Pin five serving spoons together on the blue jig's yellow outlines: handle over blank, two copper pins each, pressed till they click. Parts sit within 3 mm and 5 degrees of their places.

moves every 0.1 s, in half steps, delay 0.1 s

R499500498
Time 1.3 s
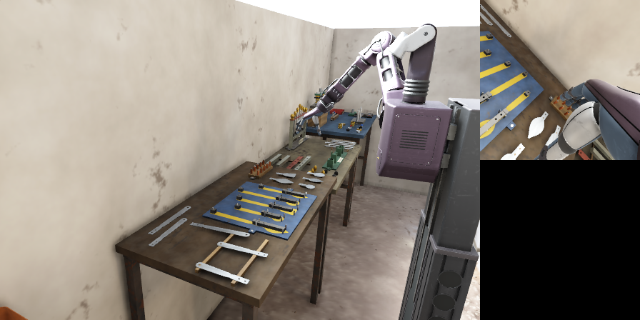C518 R580581608500600500407500536081t513490603i518589604m503590605r489590602l476588586e641488578

B500497500
B501490501
B503479503
B505469505
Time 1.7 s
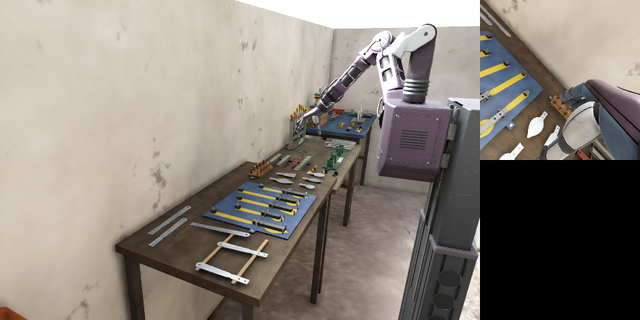C518 R580580609500600500406500535081t513490603i518589604m503590605r489590602l476588586e642488580

B507460506
R500502504 B507452507
B508446507
B508443508
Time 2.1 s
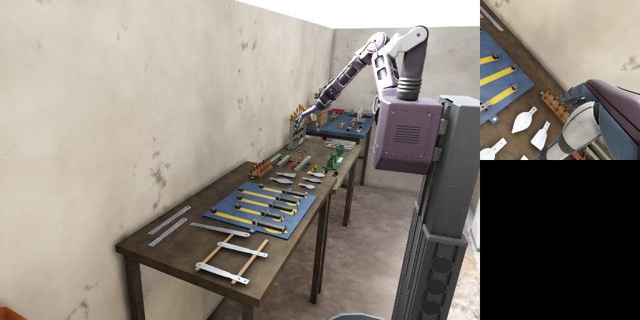C518 R582581626500600500406500534081t513490603i518589604m503590605r489590602l476588586e643488595

B509443508
B509443508
B509446508
B507451507
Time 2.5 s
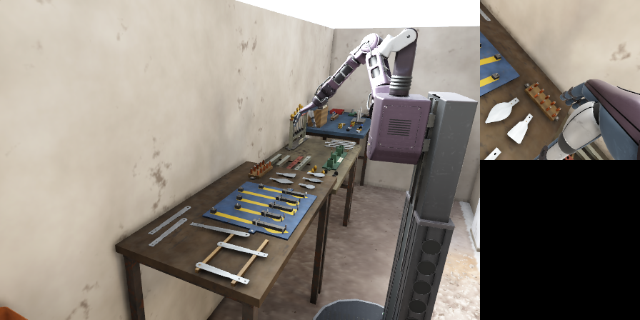C518 R584581648500600500405500532081t513490603i518589604m503590605r489590602l476588586e646488618

B506458506
B505466505
B504476504
B502486502
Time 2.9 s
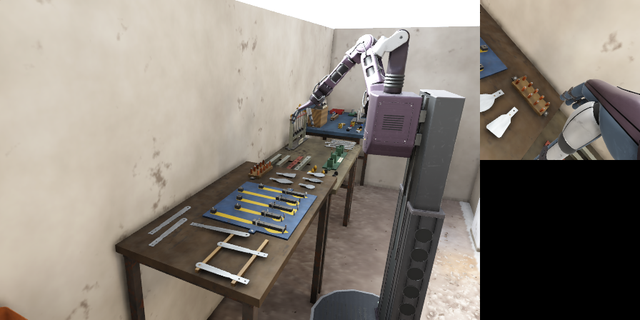C518 R585581663500600500405500530081t513490603i518589604m503590605r489590602l476588586e647488636

hold
hold
hold
hold
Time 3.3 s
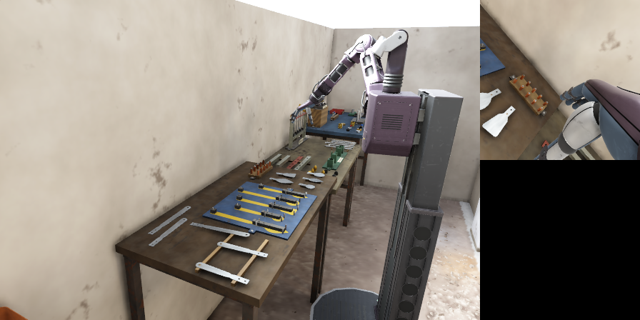C518 R584581664500600500405500530081t513490603i518589604m503590605r489590602l476588586e647488639

hold
hold
hold
hold
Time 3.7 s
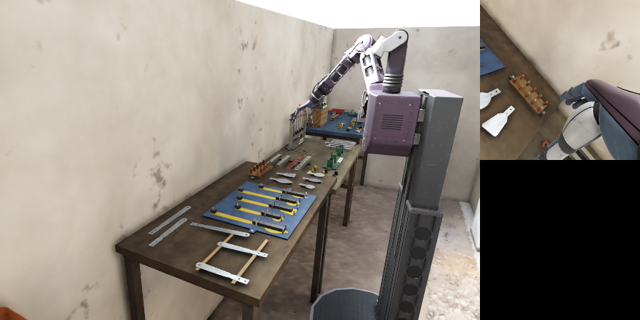C518 R585581665500600500405500530081t513490603i518589604m503590605r489590602l476588586e647488639

hold
Ri499500500m500496500r500499500
Ri498500500m500476497r500485501l500495502
Ri496500500m501455480r501459492l503472506
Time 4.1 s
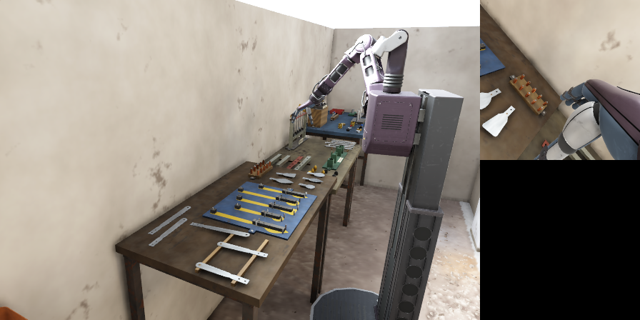C518 R585581665500600500405500530081t513490603i517589604m503586605r489589602l476588586e647488639

Ri496500500m502456466r502448467l506450491
Rm501474463r502464457l505453467
Rr501487465l501476462
Rm500499491l501496476
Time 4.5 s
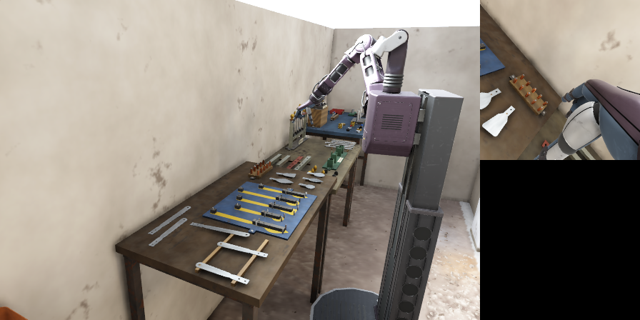C518 R585581665500600500405500530061t513490603i513588604m505537568r491534566l481532567e647488639

Rm500500497r500500494l500502491
Rl500500496
R503500501l501500498
R507502506503500501500l501500499
